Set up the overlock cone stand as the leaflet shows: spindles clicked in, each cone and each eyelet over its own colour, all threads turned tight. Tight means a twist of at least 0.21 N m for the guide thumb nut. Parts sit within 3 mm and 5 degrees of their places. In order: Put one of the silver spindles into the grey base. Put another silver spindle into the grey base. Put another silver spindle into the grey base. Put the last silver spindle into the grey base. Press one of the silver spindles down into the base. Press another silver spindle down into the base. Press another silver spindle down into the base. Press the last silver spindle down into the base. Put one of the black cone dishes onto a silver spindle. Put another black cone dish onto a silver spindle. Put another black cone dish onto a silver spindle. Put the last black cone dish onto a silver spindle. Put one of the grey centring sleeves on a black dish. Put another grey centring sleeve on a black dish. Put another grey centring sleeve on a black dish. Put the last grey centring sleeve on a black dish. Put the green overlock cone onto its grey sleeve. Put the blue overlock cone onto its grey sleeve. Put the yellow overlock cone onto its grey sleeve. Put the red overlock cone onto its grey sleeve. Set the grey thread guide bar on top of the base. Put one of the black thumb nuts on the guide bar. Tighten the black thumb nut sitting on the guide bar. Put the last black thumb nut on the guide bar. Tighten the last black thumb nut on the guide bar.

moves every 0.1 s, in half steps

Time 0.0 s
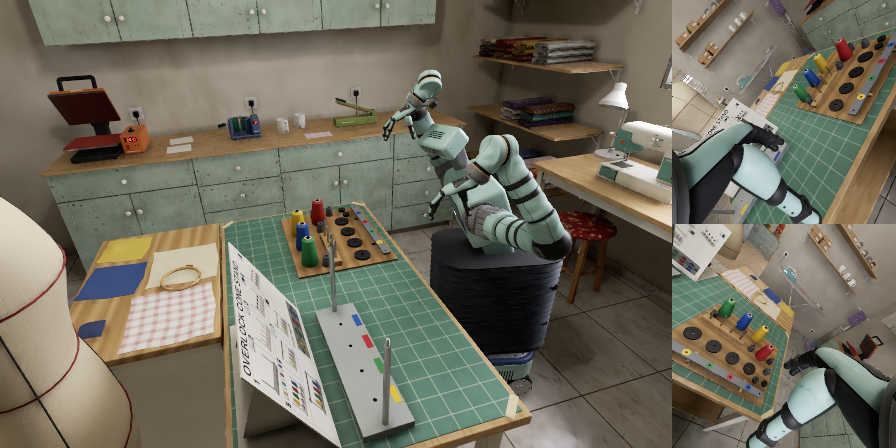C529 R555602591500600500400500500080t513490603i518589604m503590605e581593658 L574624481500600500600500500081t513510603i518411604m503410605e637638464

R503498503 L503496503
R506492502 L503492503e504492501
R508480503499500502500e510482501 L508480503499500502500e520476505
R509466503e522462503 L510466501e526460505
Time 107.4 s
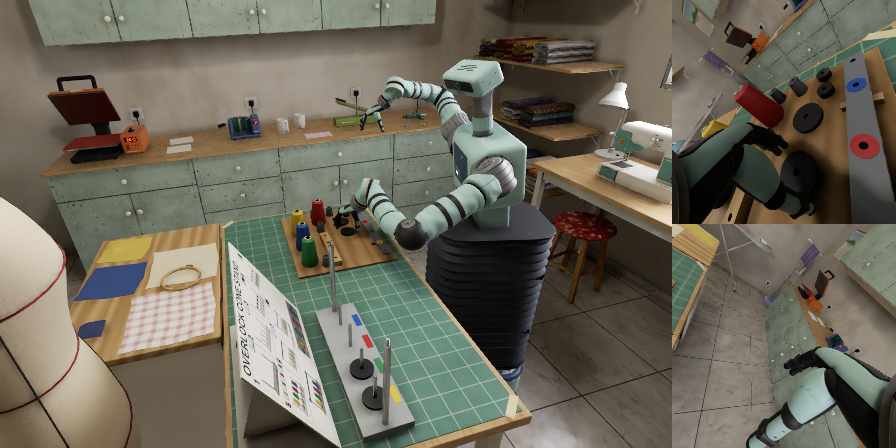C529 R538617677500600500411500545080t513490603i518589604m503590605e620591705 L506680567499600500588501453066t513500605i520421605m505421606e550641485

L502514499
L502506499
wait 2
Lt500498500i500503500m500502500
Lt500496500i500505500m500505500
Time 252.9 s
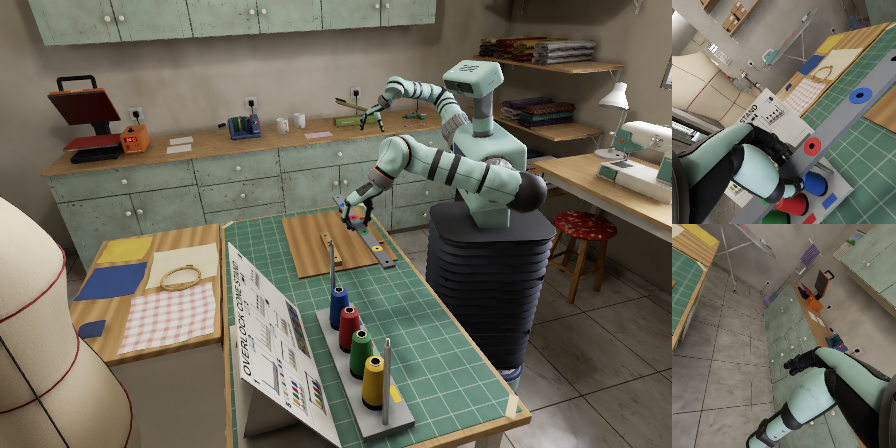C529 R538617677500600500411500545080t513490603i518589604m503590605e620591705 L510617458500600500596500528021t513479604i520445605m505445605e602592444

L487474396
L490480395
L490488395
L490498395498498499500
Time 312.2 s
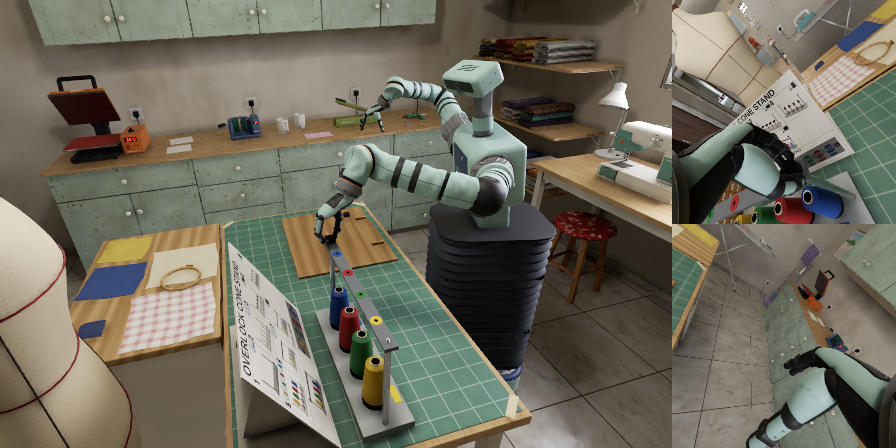C529 R538617677500600500411500545080t513490603i518589604m503590605e620591705 L493623455500600499586500551020t517476604i520444605m505444605e584596448

L504496499502594499500
L504496499502594501500
L503498497502594501500
L504498495502594501500e472518510
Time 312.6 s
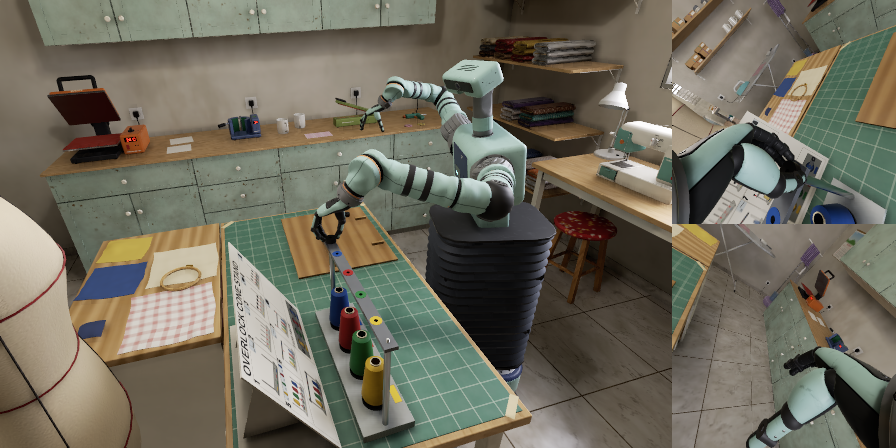C529 R538617677500600500411500545080t513490603i518589604m503590605e620591705 L493622456501600499598499482019t518476605i520446605m505444605e586598447

L504498495502588501500
L501498498502554501500t494497499i500501500m501503499
L502498501500520500500t492496498
L504498501500504500500
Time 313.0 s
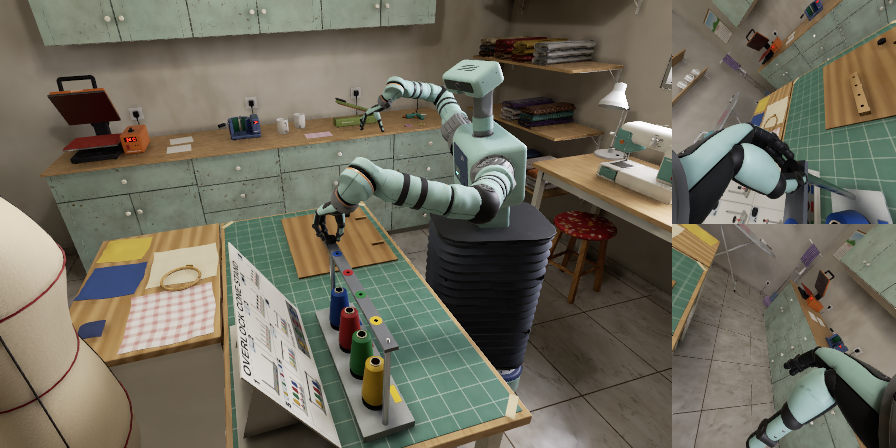C529 R538617677500600500411500545080t513490603i518589604m503590605e620591705 L493622455500600500583500444020t519476604i520444605m505444605e580601449

L502498499m501504499
Lm500504499
hold
hold
Lt491492498i499502499m500506498
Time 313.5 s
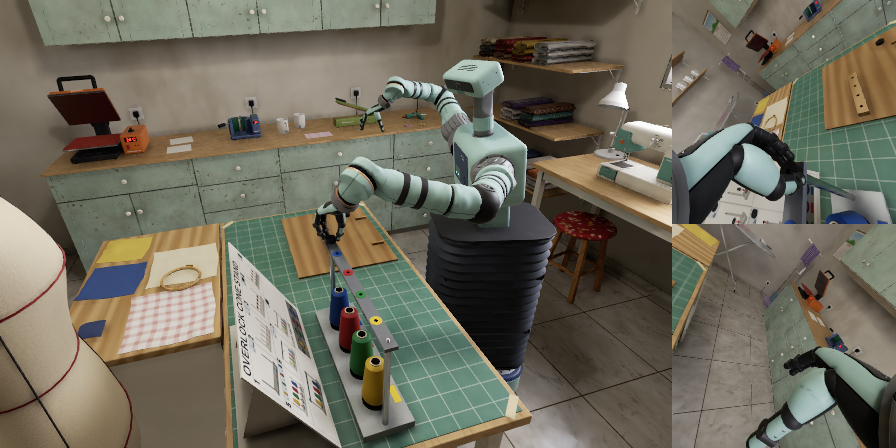C529 R538617677500600500411500545080t513490603i518589604m503590605e620591705 L494622455500600500582500443019t517476604i520445605m506443605e580601449

L500498494500506500500t491486496i499505499m500509497
L500498494501538498500
L500498494501566498500
L499498496500550500500t490489496
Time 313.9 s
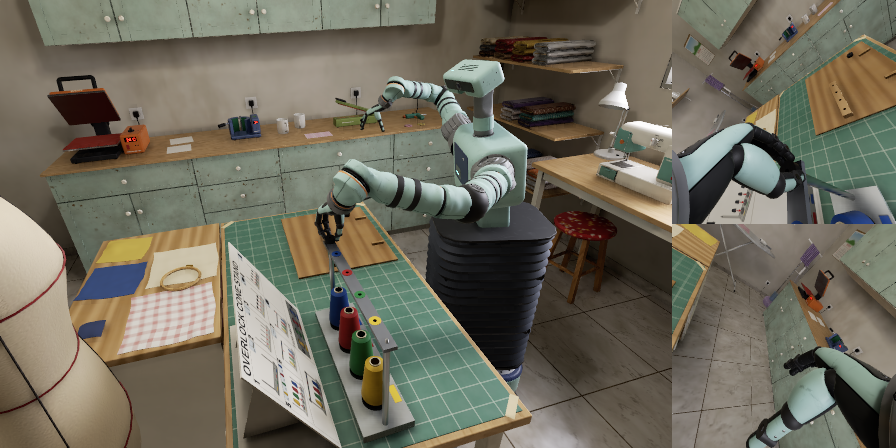C529 R538617677500600500411500545080t513490603i518589604m503590605e620591705 L494622455500600500565500424015t519473604i519447605m506443605e572602453

Lt489492497i500503499m500507498
L504498495500504500500t490494498i500501499m500506498
Lt490495498m500505498
L501500496t490496498i500500499m500505498
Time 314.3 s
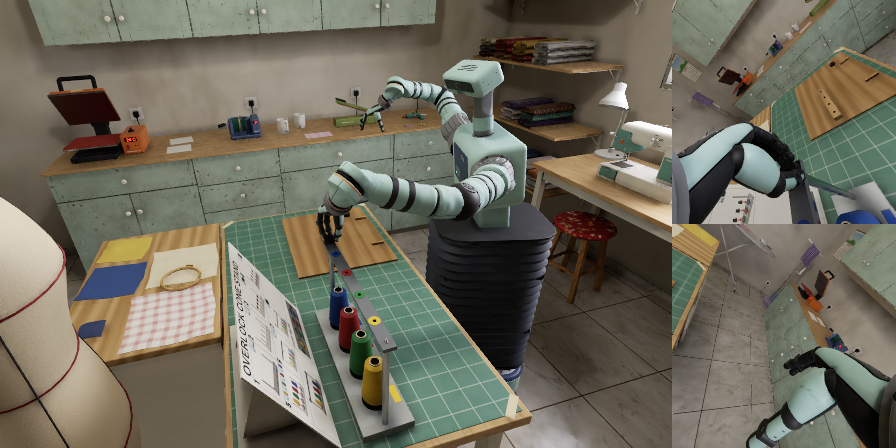C529 R538617677500600500411500545080t513490603i518589604m503590605e620591705 L494622455499600500558500419016t519473604i520446604m506443606e570602454

Li500501500
Lt489494498i500502500m500508497
Lt489490497i500504500m500510497
Lt495493498i500503499m500508497
L501498496501496498500t497498499i500500499m500502499
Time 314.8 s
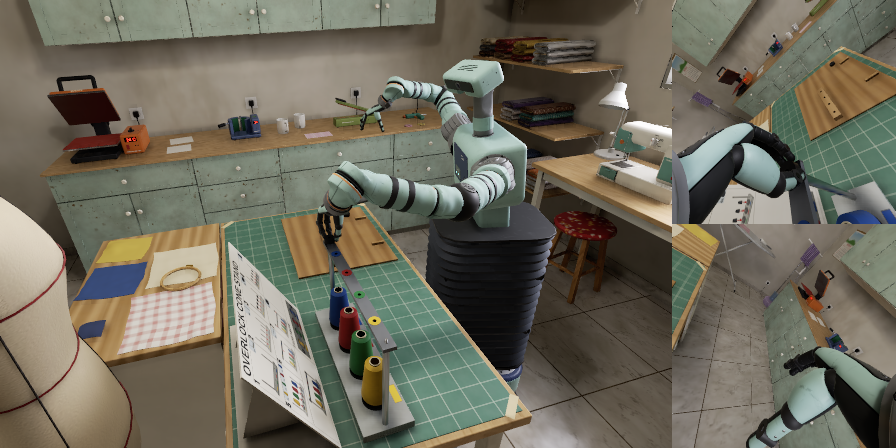C529 R538617677500600500411500545080t513490603i518589604m503590605e620591705 L494622455499600500559500419015t520473604i520447604m506444605e570602454

L501498496501486498500t499501500i500498500m500499500
L499498496501448498500t498502500i500498500m500498500
L501498496500410500500t498503500i500497500m500497500
L502498499500392500500t497502500i500497500m500497500
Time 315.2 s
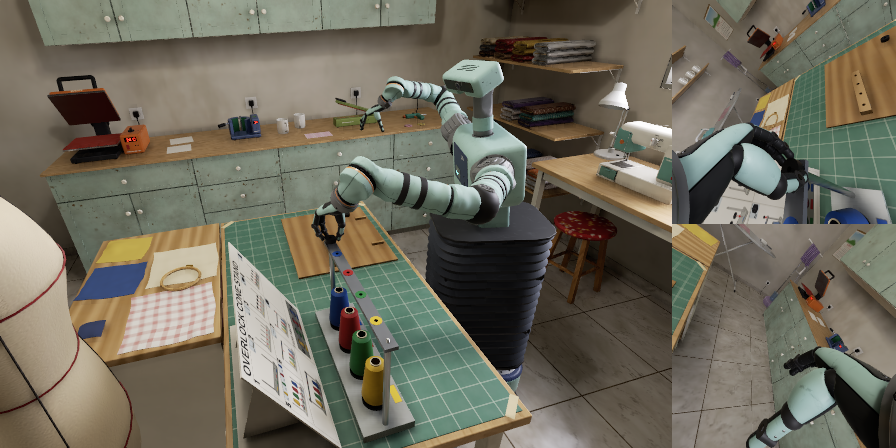C529 R538617677500600500411500545080t513490603i518589604m503590605e620591705 L493623455501600499589499455022t521477604i521443605m506441605e580601449

L501498498500390500500t497503500i499497500m500496500
L500498500501390502500
L499496502499396502500
L499496502490428497500
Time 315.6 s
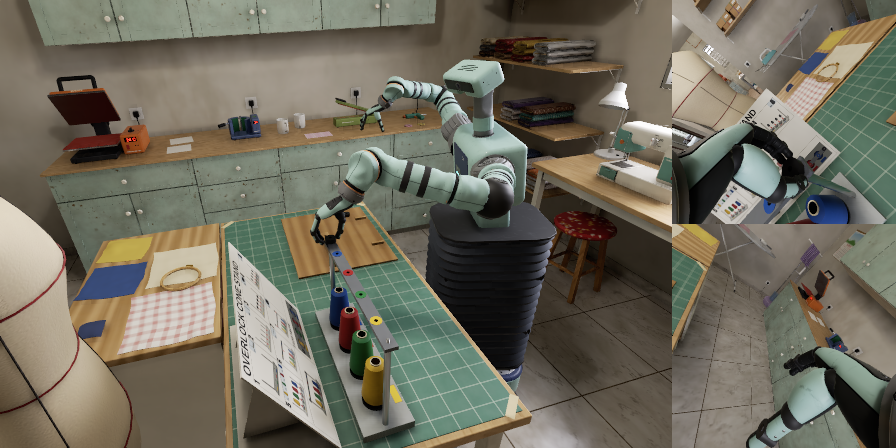C529 R538617676500600501411500545080t513490603i518589604m503590605e620591705 L493623454501600500597499525028t518480604i520441605m506438605e586596447

L498496501482460490500t501499500i500501500
L499496502479474485500
L499496502478478483500
L499498502478478483500
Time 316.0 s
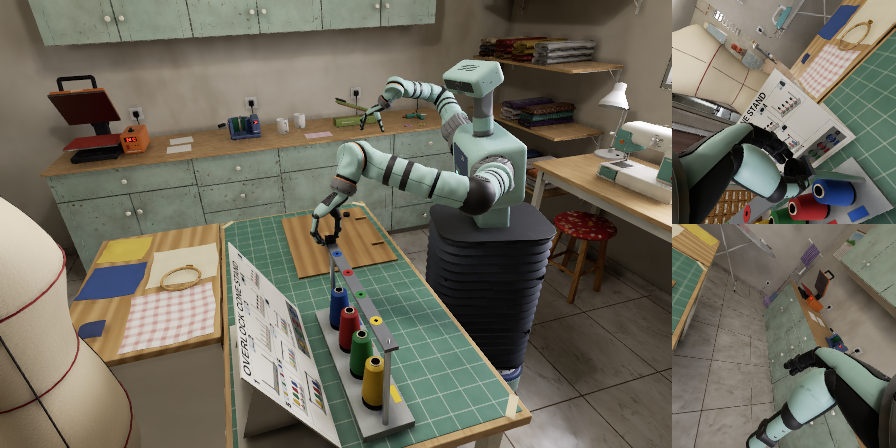C529 R538617677500600501411500545080t513490603i518589604m503590605e620591705 L493622454514598485586495550029t519481604i520441605m506437605e578596451

L499498504477478485500t501497499
L499498504477478485500
L497500503479478485500
L497500503480478484500
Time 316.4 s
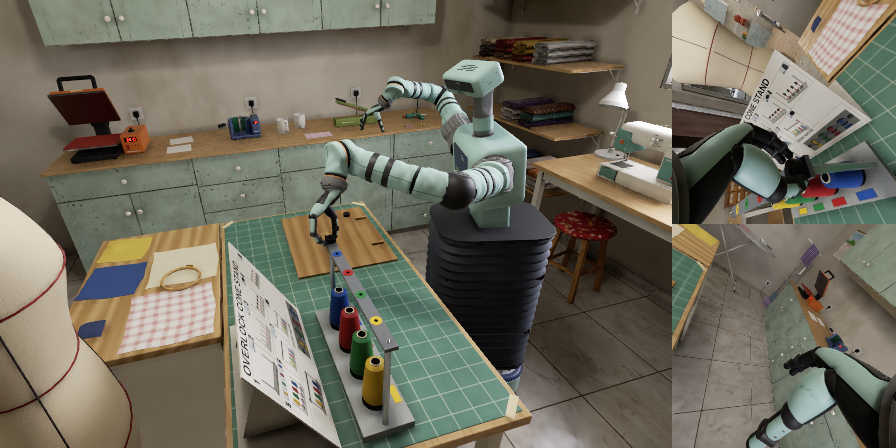C529 R538617677500600501411500545080t513490603i518589604m503590605e620591705 L493623454527593475577495564028t519480604i520441605m506437605e568596457

L498500501478478483500t500497499
L498500501477478485500
L498502501479478485500t501496499
L498502501480478484500
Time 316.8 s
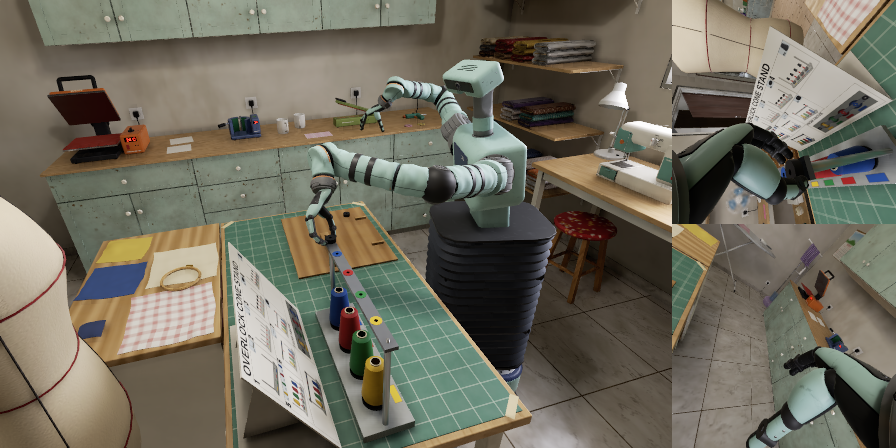C529 R538617677500600500411500545080t513490603i518589604m503590605e620591705 L492623454545582466563498578029t518481604i520441605m506437605e559595466

L500502500479480485500t502495500
L500500500488488492500
L501500498497496497500t502494500
L503500497t502494499
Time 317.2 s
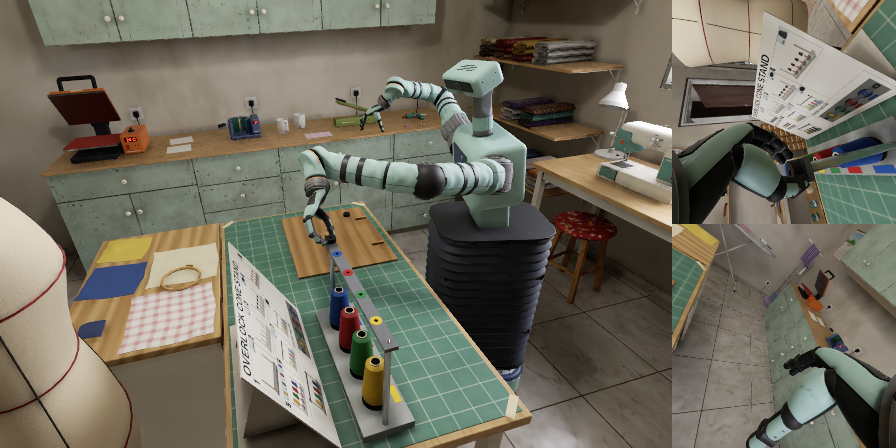C529 R538617677500600500411500545080t513490603i518589604m503590605e620591705 L492623455553577464556501583028t519480604i520441605m506437605e555595472

hold
hold
hold
L503504497t501494498
L504506495
